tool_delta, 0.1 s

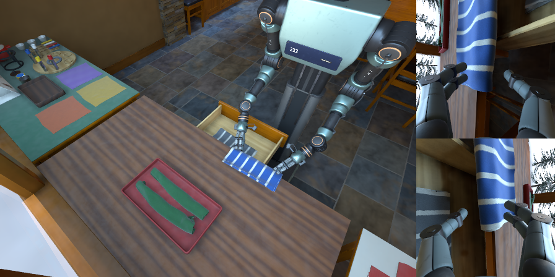R 180 942 678, -12 55 -83, -37 -80 -48, 65, tips 0 -42 146, 12 41 147, -12 41 147. L 362 941 534, -77 55 -32, 37 80 48, 66, tips 0 42 145, 12 -41 146, -12 -41 147. Base. Camera 1724, 0 78 62, 100 0 0

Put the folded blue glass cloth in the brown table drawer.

R499501502500500500501t500500500i500500500m500500500 L499499502500500500501i500500500m500500500 B500500500
